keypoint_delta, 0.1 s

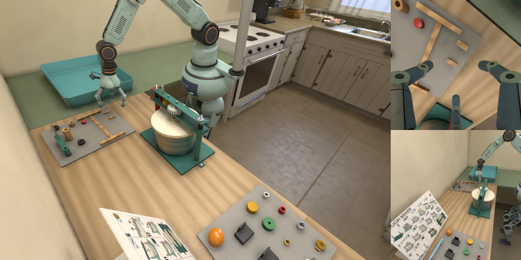R -379 566 852, -7 99 -8, 68 10 73, 97, tips 0 -57 146, 49 28 146, -48 28 146. Base. Camera 661, 5 64 76, 100 -7 0

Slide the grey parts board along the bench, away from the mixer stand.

R500511501500500500501500500t500500500i500500500m500500500 B500500500
